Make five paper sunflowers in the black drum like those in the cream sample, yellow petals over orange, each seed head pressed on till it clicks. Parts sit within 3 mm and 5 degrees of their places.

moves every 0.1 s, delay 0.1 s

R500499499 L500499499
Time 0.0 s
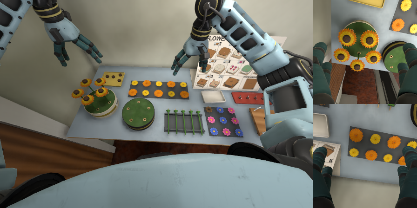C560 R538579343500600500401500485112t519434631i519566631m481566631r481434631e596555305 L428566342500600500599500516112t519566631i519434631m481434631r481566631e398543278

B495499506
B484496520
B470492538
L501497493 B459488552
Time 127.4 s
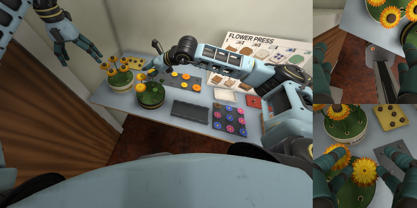C559 R495596358442570543559500580058t519463631i519537631m481527632r481472633e597565304 L427572343500600500599500515112t519566631i519434631m481434631r481566631e397549280

hold
hold
Rm500509500r500491500
Rm500510501r500490501
Rm500510501r500490501
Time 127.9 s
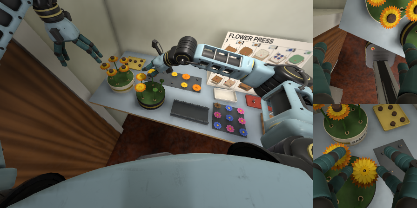C559 R495597358442570543559500580058t519463631i519537631m481529632r481470633e596566304 L427572343500600500599500515112t519566631i519434631m481434631r481566631e397549280

Rm500509500r500491500
Rm500504499r500497499
Rm500501498
Rm500499499
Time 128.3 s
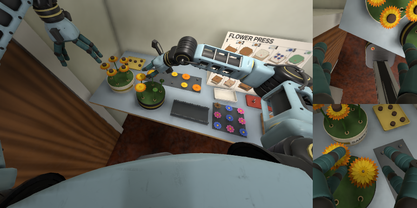C559 R495597358442570543559500580058t519463631i519537631m481538632r481461633e596566304 L427572343500600500599500515112t519566631i519434631m481434631r481566631e397549280

Rr500501499
Rr500501499
Rr500501499
Rr500501499
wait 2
R500494499t500496500i500504500m500504500r500496500
R501489499
R507484499499500500500
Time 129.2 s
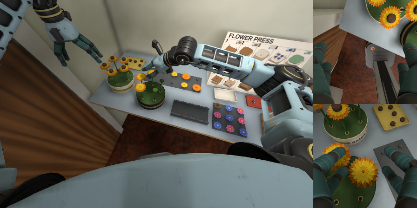C559 R495596358442570543559500580059t519463631i519537631m481538631r481463631e596566304 L427572343500600500599500515112t519566631i519434631m481434631r481566631e397549280

R515483500499500499500
R532492502498501498500
R548503504497501497500
R562514505496501496500
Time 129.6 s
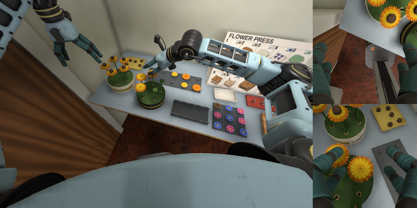C559 R499592358443570542560500580065t519459631i519540631m481541631r481459631e599563303 L427572343500600500599500515112t519566631i519434631m481434631r481566631e397549280

R569520505496501495500
R571524505496501495500
R570527505496502494500
R568532504496502494500
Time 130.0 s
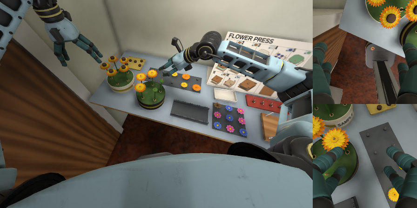C559 R519598360447575540560500580065t519459631i519541631m481541631r481459631e610563293 L427572343500600500599500515112t519566631i519434631m481434631r481566631e397549280

R566536504496502494500
R565539503496501495500
R564540503496501495500
R563541503496501495500
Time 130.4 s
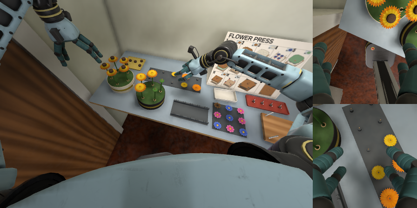C559 R541609362452579538562500579065t519459631i519541631m481541631r481459631e617562283 L427572343500600500599500515112t519566631i519434631m481434631r481566631e397549280

R561540503496501495500
R551533502497501496500
R538525501498501497500
R523514500
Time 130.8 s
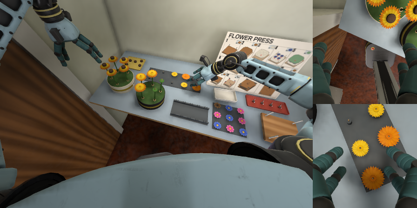C559 R560622363456583534562501578065t519459631i519541631m481541631r481459631e620563278 L427572343500600500599500515112t519566631i519434631m481434631r481566631e397549280

R511507499
hold
hold
hold
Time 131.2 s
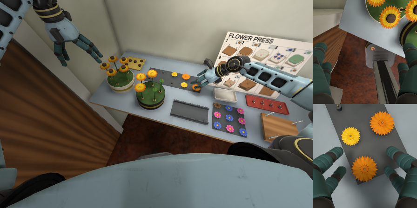C559 R566625364457584534563501578065t519459631i519541631m481541631r481459631e621563277 L427572343500600500599500515112t519566631i519434631m481434631r481566631e397549280

R500505499
R499511498
R499517498
R499519498501500499500
R500518498
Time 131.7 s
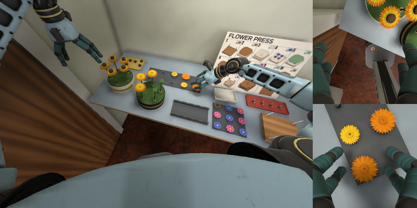C559 R566628364457584534563501578065t519459631i519541631m481541631r481459631e621564277 L427572343500600500599500515112t519566631i519434631m481434631r481566631e397549280

R499515498
R499511498
R499507499
R500503499
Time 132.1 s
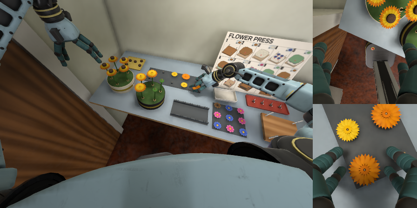C559 R566634363458584534563500578065t519459631i519541631m481541631r481459631e620565278 L427572343500600500599500515112t519566631i519434631m481434631r481566631e397549280

hold
R500500499
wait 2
Rm500490500r500510500
hold
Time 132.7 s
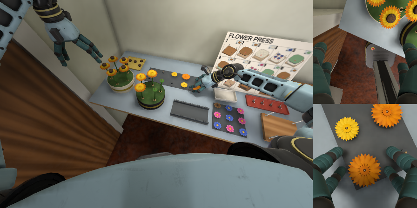C559 R566635363458584534563499578065t519459631i519541631m481541631r481459631e620566278 L427572343500600500599500515112t519566631i519434631m481434631r481566631e397549280

Rm500490500
Rm500492500r500508500
Rm500490499r500509499
hold
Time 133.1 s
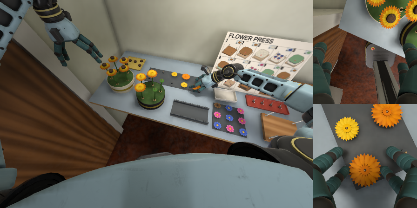C559 R566635363458584534563499578065t519459631i519541631m481534632r481466631e620566278 L427572343500600500599500515112t519566631i519434631m481434631r481566631e397549280

Rr500509499
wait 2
R500495499
R499491499
R498483498500501500500
R494475497
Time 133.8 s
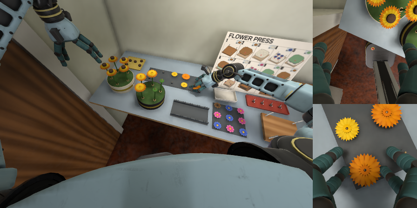C559 R566634363458584534563500578065t519459631i519541631m481534632r481466632e620565278 L427572343500600500599500515112t519566631i519434631m481434631r481566631e397549280

R482466494500503500500
R469459490500505500500e501488502
R458454487500507500500
R450451484500508500500
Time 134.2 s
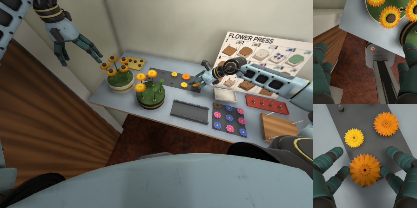C559 R561625362459584536565499576065t519459631i519541631m481534632r481466632e621563277 L427572343500600500599500515112t519566631i519434631m481434631r481566631e397549280

R446449482499509501500
R445448482500509501500
R444449482500510501500
R444450482500510500500
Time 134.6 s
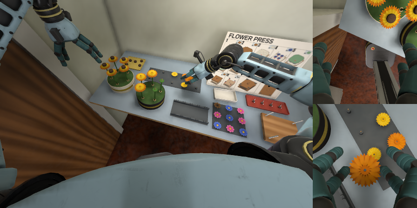C559 R545609357462584539572500569065t519459631i519541631m481534632r481466632e619560281 L427572343500600500599500515112t519566631i519434631m481434631r481566631e397549280

R441457482500510500500
R438466481500510500500
R433479480500510500500
R430489479500510500500
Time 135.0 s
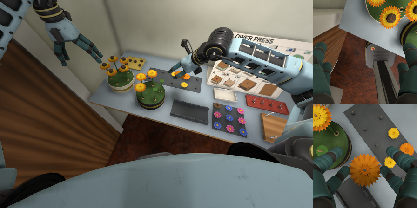C559 R527595352467584543579500561065t519459631i519541631m481534632r481466632e612560292 L427572343500600500599500515112t519566631i519434631m481434631r481566631e397549280

R428495478500510501500e439501545
R429498479500510501500e437499540
R440499481501508501500
R454500485501506500500
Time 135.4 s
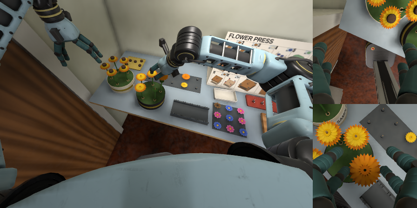C559 R505592346472584546586500552065t519459631i519541631m481534632r481466632e594560306 L427572343500600500599500515112t519566631i519434631m481434631r481566631e397549280

R473500490
R487499495500502501500
hold
hold
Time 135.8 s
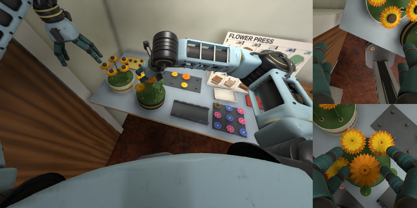C559 R496588340476584548589500546065t519459631i519541631m481534632r481466632e585555308 L430568342500600500599500514112t519566631i519434631m481434631r481566631e399544279

hold
hold
R506500490
R512500481501500499500
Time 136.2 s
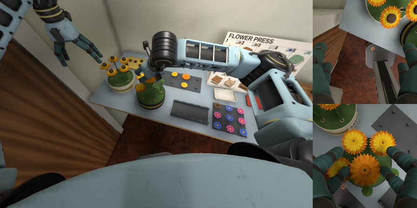C559 R493592342474584548588501547065t519459631i519541631m481534632r481466632e582560312 L427572343500600500599500515112t519566631i519434631m481434631r481566631e397549280

R517501475
R517503474
R514505478
R510506484
